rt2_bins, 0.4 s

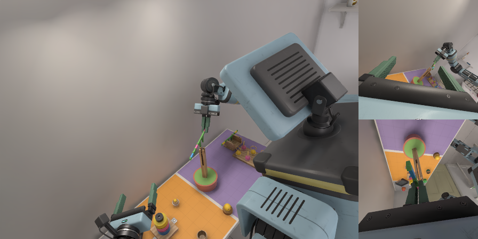R 530 -9 313, -22 52 -83, -92 -38 0, 5. L 428 420 396, 70 -71 -7, -65 -68 34, 110. Base. Camera -15 535 951, 65 -49 -58, -68 -72 -16

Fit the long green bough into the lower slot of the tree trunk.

0 126 133 124 127 128 134 254 128 128 128 128 128 128 0 128 128 128
